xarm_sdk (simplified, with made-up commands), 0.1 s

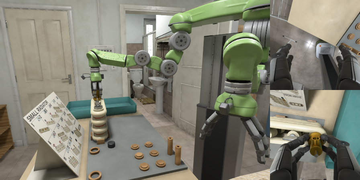R 470 -559 212, 0 0 -100, -27 -96 0, 32, tips 19 -24 147, 18 23 146, -18 23 146, -18 -23 146. L 460 251 210, 0 0 -100, 0 -100 0, 126, tips 18 74 147, 18 -74 147, -18 -74 147, -18 74 147. Base. Camera 925 391 458, -62 -75 -21, -77 64 -2
right.set_servo_cartesian([470.1, -559.1, 211.6, -179.9, 0.1, -15.7])
right.set_gripper_position(212)
right.move_thumb(18.8, -24.1, 146.6)
right.move_index(18.4, 23.4, 146.5)
right.move_middle(-18.4, 23.4, 146.3)
right.move_ring(-18.4, -22.7, 146.1)
left.set_servo_cartesian([460.4, 251.4, 210.4, -179.9, 0.1, -0.1])
left.set_gripper_position(850)
left.move_thumb(18.4, 74.0, 146.6)
left.move_index(18.4, -74.1, 146.5)
left.move_middle(-18.4, -74.1, 146.5)
left.move_ring(-18.4, 74.1, 146.5)
base.move(0.0, 0.0, 0.0)

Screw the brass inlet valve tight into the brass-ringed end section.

right.set_servo_cartesian([470.3, -559.2, 210.7, -179.9, 0.2, -16.0])
right.set_gripper_position(156)
right.move_thumb(18.8, -19.1, 146.7)
right.move_index(18.4, 18.4, 146.4)
right.move_middle(-18.4, 24.4, 146.3)
right.move_ring(-18.4, -18.7, 146.1)
left.set_servo_cartesian([460.6, 251.3, 210.4, -179.9, 0.0, -0.1])
base.move(-0.1, -0.1, 0.0)
